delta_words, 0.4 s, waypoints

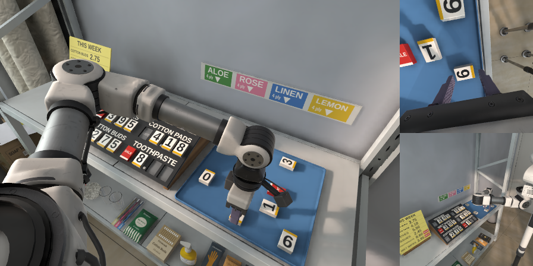R 113 522 304, -1 100 0, -47 -1 -88, 54. Base. Camera 567, 2 66 75, 100 -2 0

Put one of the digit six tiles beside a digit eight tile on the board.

R right 1 down 11 away 6 tipaway 0 B500500500
